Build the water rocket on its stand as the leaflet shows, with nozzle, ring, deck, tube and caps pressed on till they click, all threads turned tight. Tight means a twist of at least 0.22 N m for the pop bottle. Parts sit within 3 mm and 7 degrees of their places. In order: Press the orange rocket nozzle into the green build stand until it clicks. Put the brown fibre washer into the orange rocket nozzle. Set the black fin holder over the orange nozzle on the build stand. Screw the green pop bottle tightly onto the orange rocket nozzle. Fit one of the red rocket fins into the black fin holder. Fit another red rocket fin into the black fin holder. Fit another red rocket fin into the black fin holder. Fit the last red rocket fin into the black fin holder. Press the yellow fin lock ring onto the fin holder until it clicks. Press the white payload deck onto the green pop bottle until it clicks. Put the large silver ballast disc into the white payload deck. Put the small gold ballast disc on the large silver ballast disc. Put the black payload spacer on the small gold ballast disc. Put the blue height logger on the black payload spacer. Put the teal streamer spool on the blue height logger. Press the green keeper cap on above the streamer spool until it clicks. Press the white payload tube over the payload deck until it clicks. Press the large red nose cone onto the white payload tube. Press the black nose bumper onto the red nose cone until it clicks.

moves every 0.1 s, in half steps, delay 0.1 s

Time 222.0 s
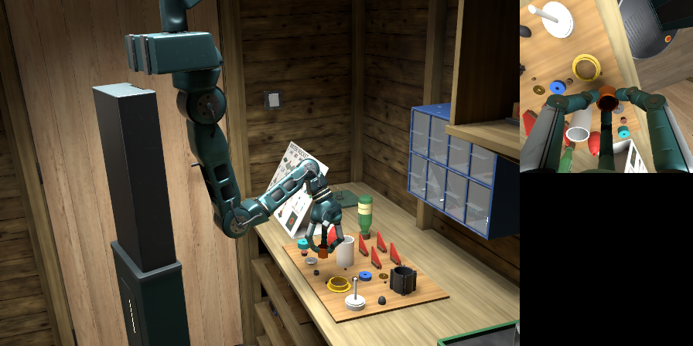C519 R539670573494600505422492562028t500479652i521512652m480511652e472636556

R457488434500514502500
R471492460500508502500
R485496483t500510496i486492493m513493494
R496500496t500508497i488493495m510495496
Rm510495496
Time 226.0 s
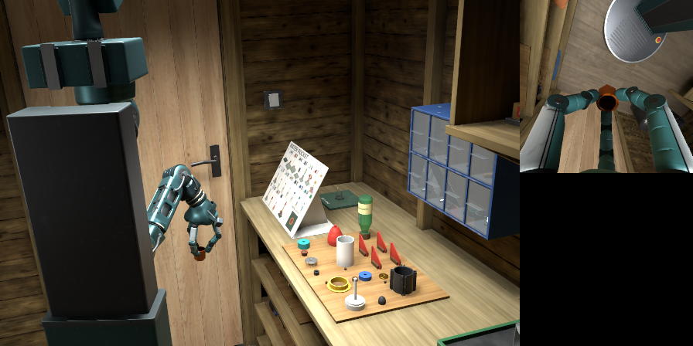C519 R446668579490599498402490481029t500479652i521512652m480511652e413637522

B555500505
B559501505
Ri488492494m511495495 B563501505
Ri488492494m511495495 B566501503
Ri488492494m511495495 B569501502
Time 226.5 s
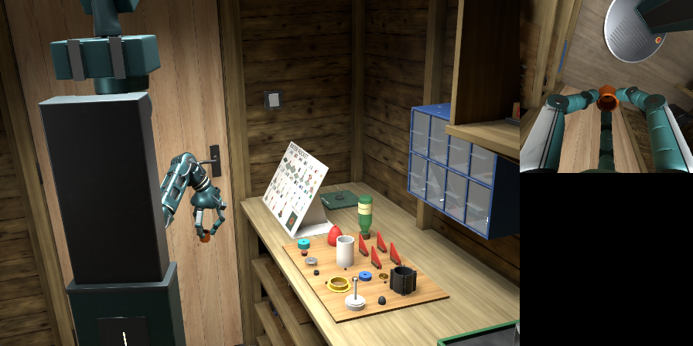C519 R447668611490599498402490481029t500479652i521512652m480511652e414637553

Ri488492494m511495495 B570501502
Ri488492494m511495495 B571501501
Ri488492494m511495495 B571501500
Ri488492494m511495495 B570501500
Ri489492494m511495495 B569501499
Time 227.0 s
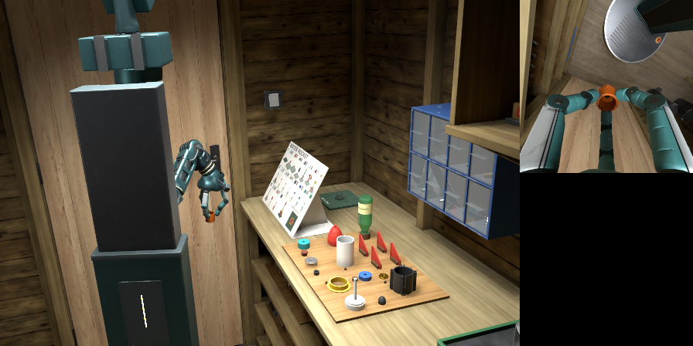C519 R447668650490599498403489480029t500479652i521512652m480511652e415637592

Ri489492494m511495495 B566500499
Ri489492495m511495496 B564500498
Ri489492495m511495496 B560500500
Ri489492495m511495496 B556500500
Ri489492495m511495495 B551500500
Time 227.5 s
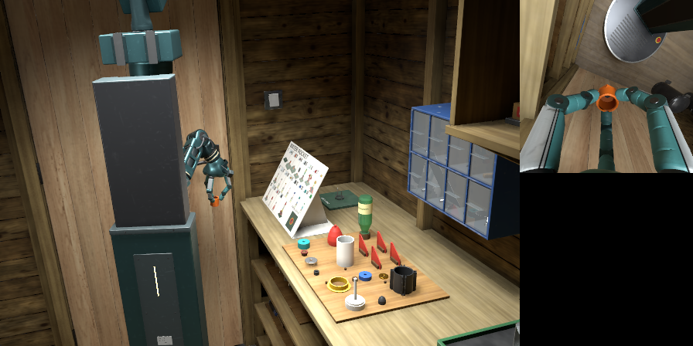C519 R448668687490599498403489480029t500479652i521512652m480511652e416637629

Ri489492495m511495495 B545500500
Ri489492495m511495495 B539500500
Ri488492495m511495495 B534500500
Ri488492495m511495495 B528500500
Ri488492495m511495495 B520500500
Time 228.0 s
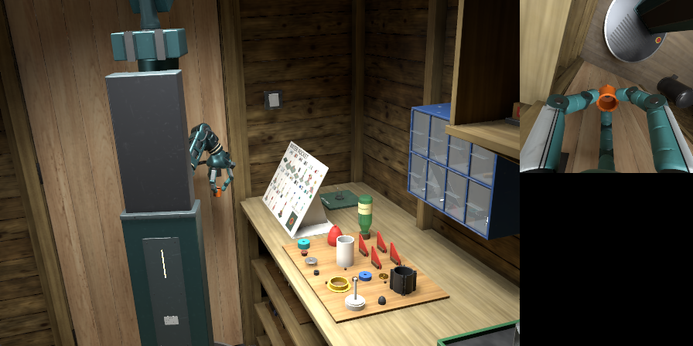C519 R448668711490599498403489480029t500479652i521512652m480511652e416637653

Ri488492494m511495495 B512500500
R500498496i488492494m511495495 B506500500
Ri488492494m511495495 B504500493
Ri489492495m511495495 B507500479
R502500500i489492495m511495495 B512500463
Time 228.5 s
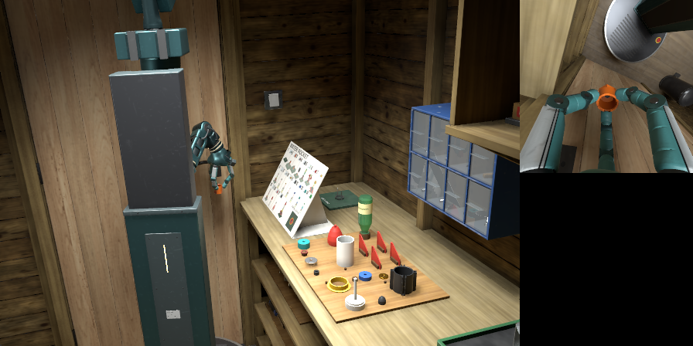C519 R449668717490599498402490481029t500479652i521512652m480511652e417637659

Ri489492495m511495495 B517500449
Ri489492495m511495495 B521499439
Ri489492494m511495495 B524499433
Ri488492494m511495495 B525499432
Ri488492494m511495495 B523499436
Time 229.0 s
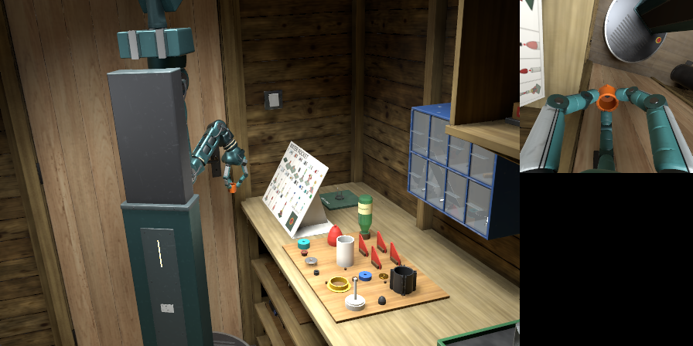C519 R465668719490599500401490500029t500479652i521512652m480511652e422637668

Ri489492495m511495495 B520499443
Ri489492495m511495495 B516500454
Ri489492495m511495495 B511500468
Ri489492494m511495495 B505500484
Ri489492494m511496495
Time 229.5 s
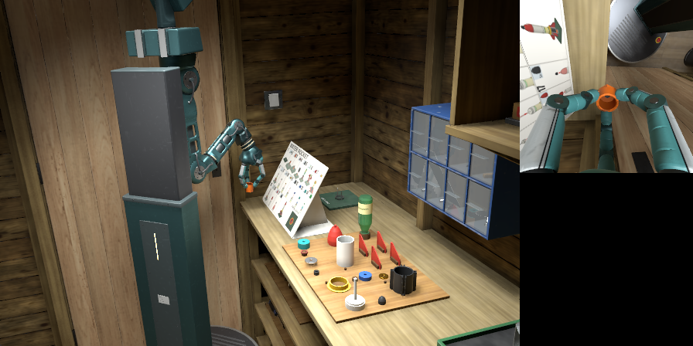C519 R482668718490599502403489520029t500479652i521512652m480511652e429637676

Ri489492494m511496495 B500500500
Ri489492495m511496495 B501500499
R500500502i489492495m511496495 B502500496
Ri489492495m511496495 B503500494
Ri489492495m511496496 B503500492
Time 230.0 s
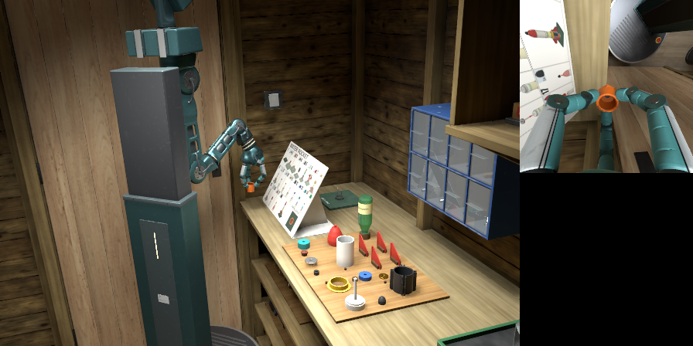C519 R482668717490599502403490521029t500479652i521512652m480511652e430637677

Ri489492495m511496496 B503500490
Ri489492495m511496496 B504500489
Ri489492495m511495496 B504500488
Ri489492495m511495496 B504500488
Ri489492495m511495495 B505500486
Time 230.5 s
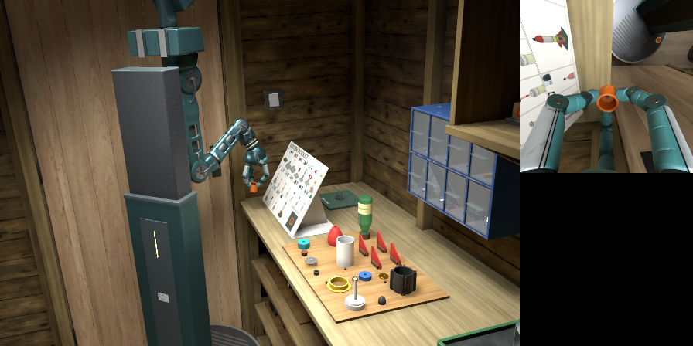C519 R486668717490599503404490524029t500479652i521512652m480511652e432637678

Ri489492495m511495495 B505500485
Ri489492495m511495495 B505500485
Ri489492495m511496495 B506500484
Ri488492495m511496495 B506500483
Ri488492495m511496496 B506500483
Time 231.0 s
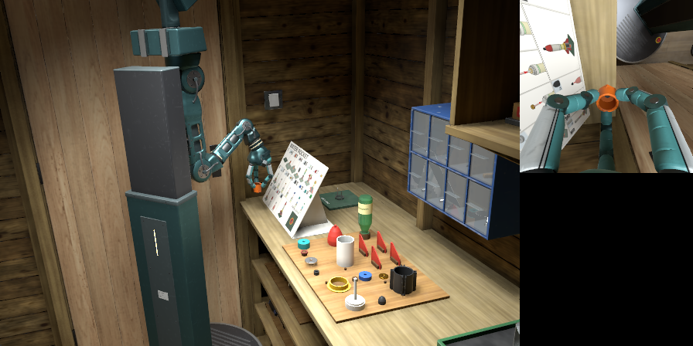C519 R490668715490599503405490530029t500479652i521512652m480511652e434637680

Ri488492495m511496496 B506500483
Ri488492495m511496496 B506500483
Ri488492494m511496495 B506500483
Ri488492494m511496495 B507500483
Ri488492494m511496495 B506500482
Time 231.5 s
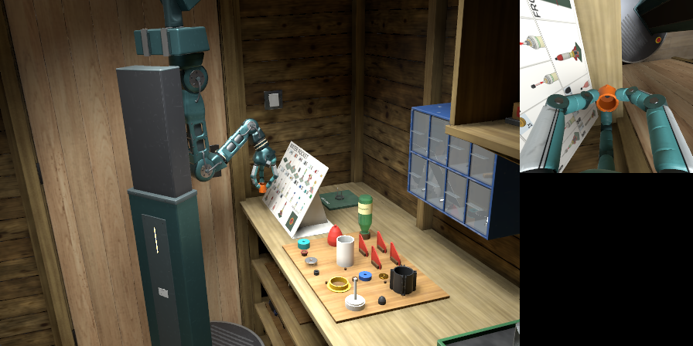C519 R495668714490599504407489536029t500479652i521512652m480511652e437637682

Ri489492494m511496495 B506500483
Ri489492495m511496496 B506500484
Ri489492495m511496496 B506500485
Ri489492495m511496496 B505500485
Ri489492494m511496495 B505500486
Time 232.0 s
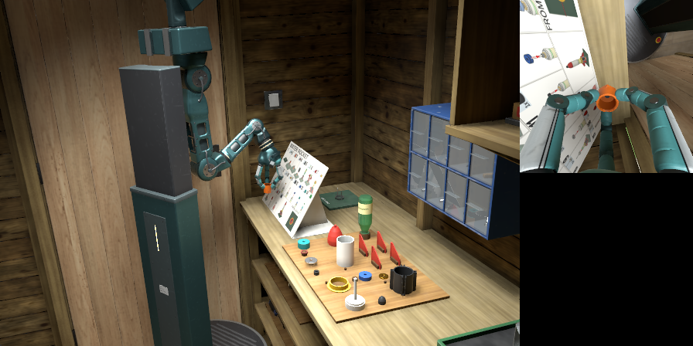C519 R500668712490599504410489542029t500479652i521512652m480511652e440637684

Ri489492494m511496495 B505500487
Ri489492495m511496496 B504500488
Ri489492495m511496496 B503500489
Ri489492495m511496496 B503500491
Ri489492495m511496496 B503500492
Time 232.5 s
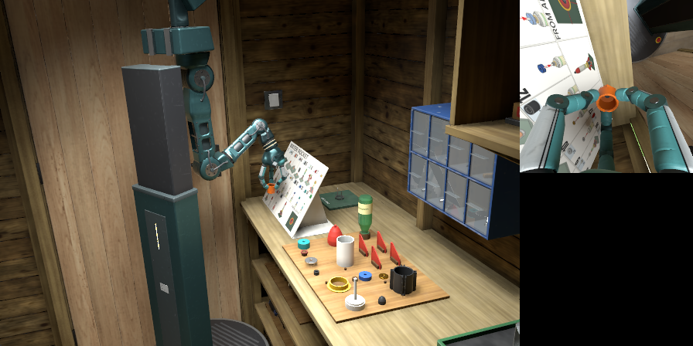C519 R504668710491599505412489546029t500479652i521512652m480511652e442637685

Ri489492495m511496496 B503500493
Ri489492495m511496496 B502500495
Ri489492495m511496495 B501500497
Ri489492495m511496495 B501500498
Ri489492495m511496495
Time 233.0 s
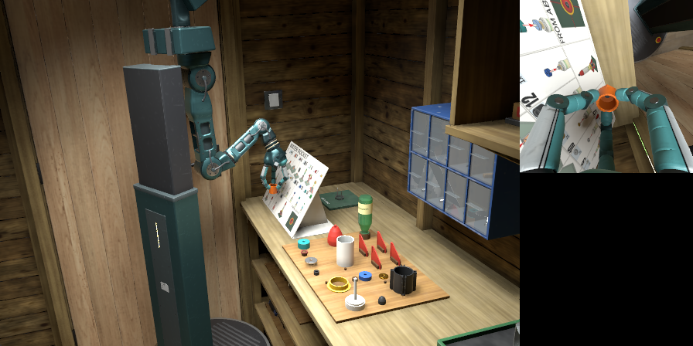C519 R506668709491599505413489548029t500479652i521512652m480511652e444637686

Ri488492495m511496496
Ri488492495m511496496
Ri488492495m511496496
Ri488492494m511496495
Ri488492494m511496495
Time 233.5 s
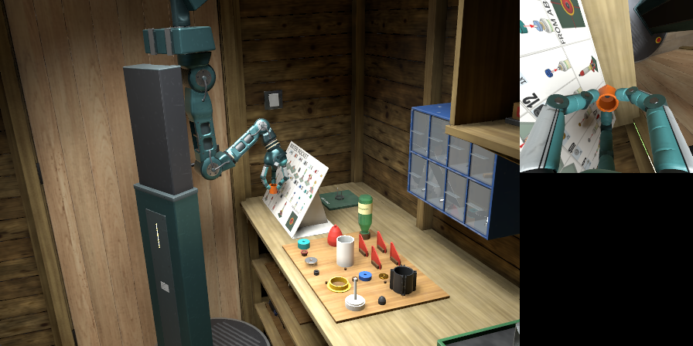C519 R506668709491599505413490549029t500479652i521512652m480511652e444637686

Ri488492494m511496495
Ri489492495m511496496
Ri489492495m511496496
Ri488492495m511496496
Ri488492494m511496495
Ri488492494m511496495
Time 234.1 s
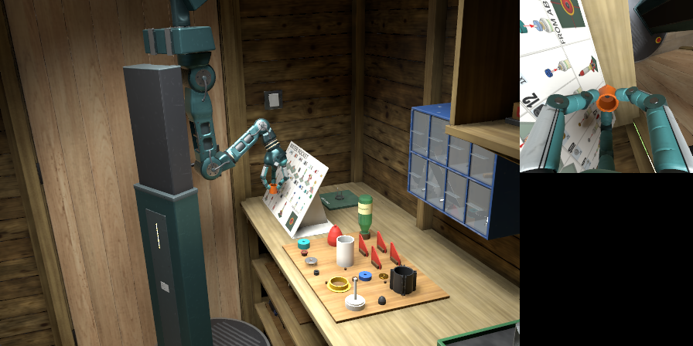C519 R506668709491599505413490548029t500479652i521512652m480511652e444637686

Ri488492494m511496495
Ri488492495m511496496
Ri489492495m511496496
Ri488492495m511496496
Ri488492494m511496495
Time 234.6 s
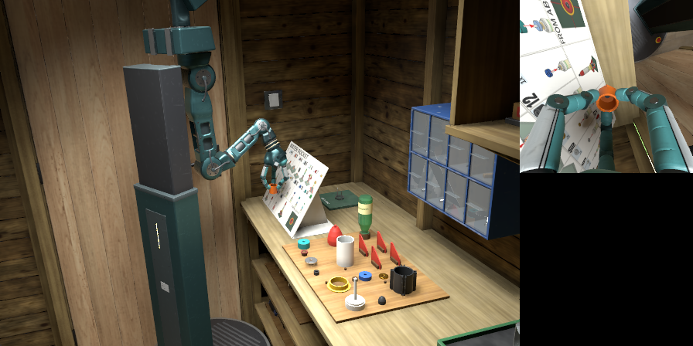C519 R506668709491599505413490548029t500479652i521512652m480511652e444637686

Ri488492494m511496495
Ri488492494m511496495
Ri488492495m511496496
Ri488492495m511496496
Ri488492495m511496496
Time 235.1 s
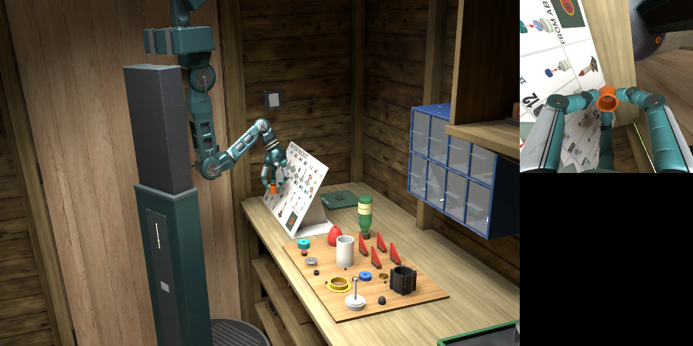C519 R506668709491599505413490548029t500479652i521512652m480511652e444637686

Ri488492494m511496495
Ri488492494m511496495
Ri488492494m511496495
R502494500i488492494m511496496
R510476501500498496500i488492494m511496496
R520452504498496494500i488492494m511496496
